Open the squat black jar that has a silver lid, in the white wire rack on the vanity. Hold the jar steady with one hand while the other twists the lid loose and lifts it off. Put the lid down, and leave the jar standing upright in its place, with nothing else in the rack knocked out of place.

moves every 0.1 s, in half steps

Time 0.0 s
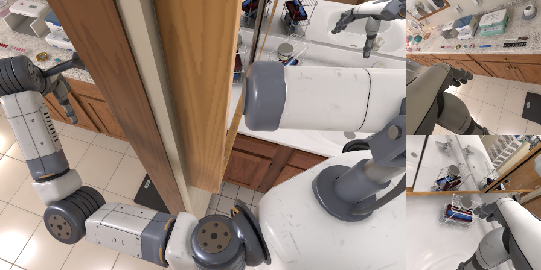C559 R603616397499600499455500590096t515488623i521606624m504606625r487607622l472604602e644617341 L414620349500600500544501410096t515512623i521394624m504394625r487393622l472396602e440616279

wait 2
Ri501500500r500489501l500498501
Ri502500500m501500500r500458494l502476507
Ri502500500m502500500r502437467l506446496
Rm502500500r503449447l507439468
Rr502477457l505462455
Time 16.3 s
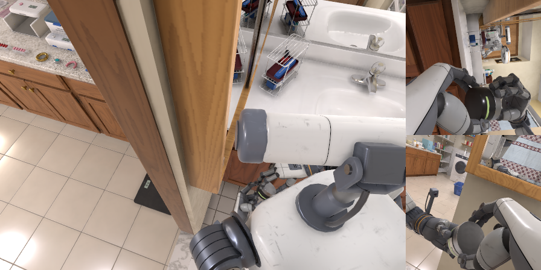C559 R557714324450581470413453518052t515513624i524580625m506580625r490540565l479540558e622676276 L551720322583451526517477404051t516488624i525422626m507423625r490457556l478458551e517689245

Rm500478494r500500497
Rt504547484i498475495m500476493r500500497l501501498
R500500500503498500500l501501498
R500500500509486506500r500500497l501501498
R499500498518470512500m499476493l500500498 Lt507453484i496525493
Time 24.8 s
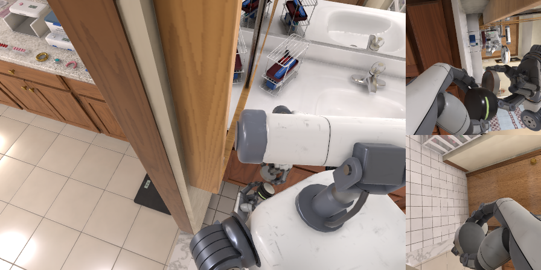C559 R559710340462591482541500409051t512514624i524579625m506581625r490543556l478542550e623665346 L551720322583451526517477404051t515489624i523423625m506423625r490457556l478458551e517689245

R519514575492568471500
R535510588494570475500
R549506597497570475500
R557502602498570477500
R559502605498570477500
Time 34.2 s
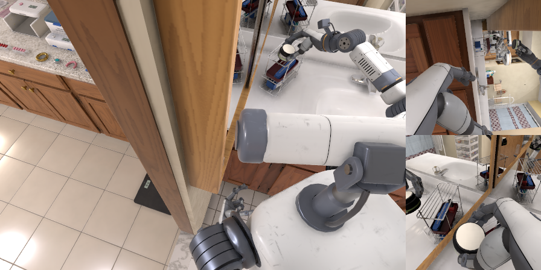C559 R579658439438577510513498599051t515512625i524578625m506579625r490542556l478542551e636637351 L537728318583451526517477404090t515506625i524400626m507401626r490459566l478461560e509691250

R507508559492562479500
R506518554495556482500
R505530545494544485500
R504544529496526491500
R500552514499512496500
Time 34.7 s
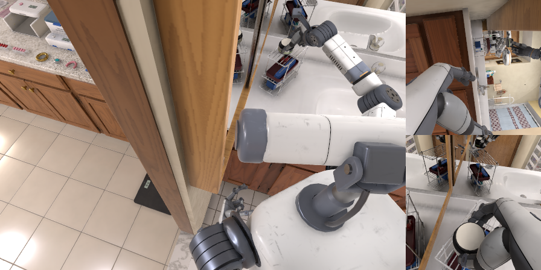C559 R582665453458587527554500584051t515512625i524578625m506579625r490542556l478542551e622640361 L537728318583451526517477404090t515506625i524400626m507401626r490459566l478461560e509691250

R502548506
R500532503
R500516500
hold
hold
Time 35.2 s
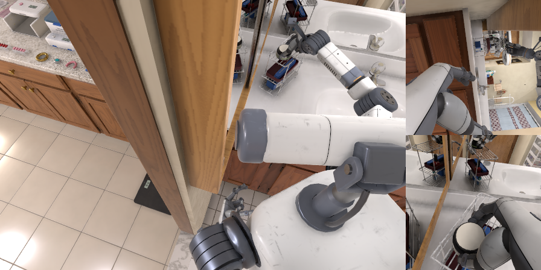C559 R583673454459587528556499583051t515512625i524578625m506579625r490542556l478542551e621643360 L537728318583451526517477404090t515506625i524400626m507401626r490459566l478461560e509691250

Rt503525496i498486498m500487498
Rt499500500i500499500m500499500
Rt500498500i500502500m500502500
R500498500t499497500i500504500m500504500
Rt500491499i500510500m500510500r500499502l500499501
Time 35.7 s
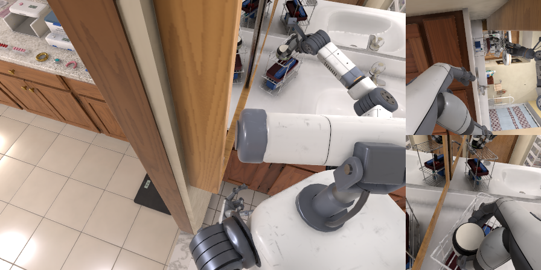C559 R583673454459587528556499583057t516509625i524581626m506581625r490542556l478542551e621643360 L537728318583451526517477404090t515506625i524400626m507401626r490459566l478461560e509691250

R502496499t500480498i500522499m500521499r500497503l501497503
R511478492t500478498m500523500r500498506l501498505
R521456485t500486498i500512499r500499504
R526438472t500496499i500506499m500506500r500500503l500500502
R524430458r500500502l500500502
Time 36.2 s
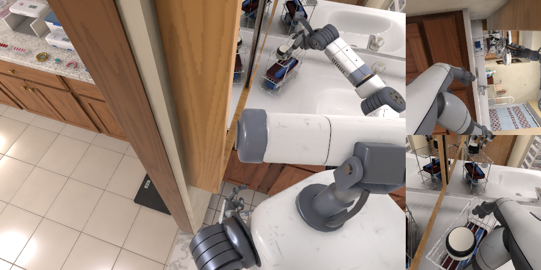C559 R587664450459587528556499583096t515487622i524604625m506606626r490540562l479539556e626640358 L537728318583451526517477404090t515506625i524400626m507401626r490459566l478461560e509691250

R511436443t500501501r500500502
R500448434r500500502
R493460431r500500502l500500502
R490468434r500500502
R487474440r500500502
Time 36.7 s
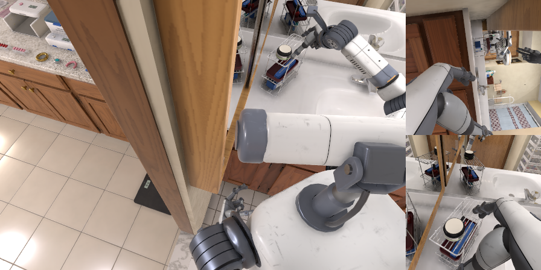C559 R586650433460587529555498583096t515488623i524606624m506606625r490540565l478539559e635634352 L537728318583451526517477404090t515506625i524400626m507401626r490459566l478461560e509691250

R489478449498500501500l501500501
R490482458
R493484466
R496490481
hold
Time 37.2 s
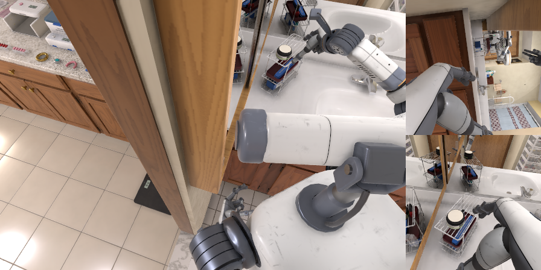C559 R584645423460587528556499583096t515488623i524606624m506606625r490540566l479539559e638631349 L537728318583451526517477404090t515506625i524400626m507401626r490459566l478461560e509691250

R500502500
hold
hold
hold
hold
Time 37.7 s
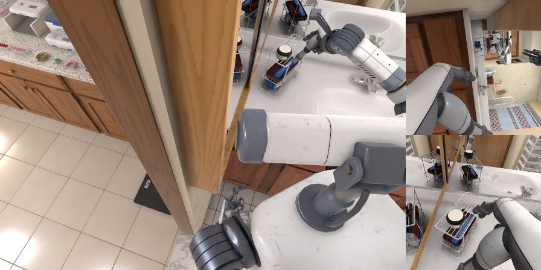C559 R584645423459587528555499583096t515488623i524606624m506606625r490540566l479539559e639631349 L537728318583451526517477404090t515506625i524400626m507401626r490459566l478461560e509691250

hold
hold
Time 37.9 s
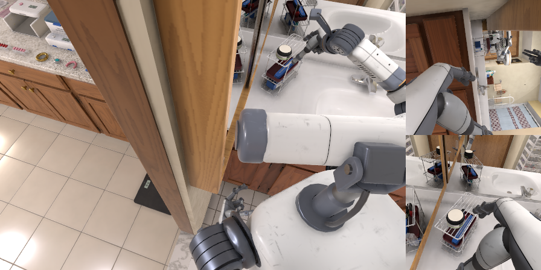C559 R584645423459587528555499583096t515488623i524606624m506606625r490540566l479539559e639631349 L537728318583451526517477404090t515506625i524400626m507401626r490459566l478461560e509691250

hold
hold
hold
hold
hold
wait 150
done
